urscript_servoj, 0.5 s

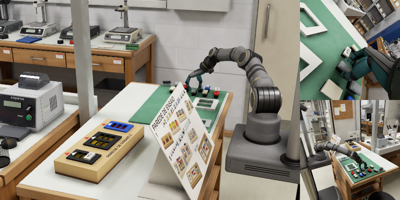R joints 73 66 33 46 3 54 -65, 444 -464 48, 0 -1 -100, 100 2 0, 36, tips 12 15 104, 17 64 105, 3 64 106. Torso joints 586. Base. Camera 23 1499 793, 30 -88 -38, -95 -32 0
servoj([1.2715, 1.1464, 0.5731, 0.7964, 0.0590, 0.9475, -1.1430])
rq_move(141)
set_thumb([0.012, 0.015, 0.104])
set_index([0.017, 0.064, 0.105])
set_middle([0.003, 0.064, 0.106])
set_torso([0.586])
set_base([0.000, 0.000, 0.0000])

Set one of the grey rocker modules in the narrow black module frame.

servoj([1.2752, 1.1608, 0.5729, 0.8098, 0.0601, 0.9242, -1.1548])
rq_move(186)
set_thumb([0.013, 0.023, 0.104])
set_index([0.018, 0.055, 0.105])
set_middle([0.003, 0.056, 0.105])
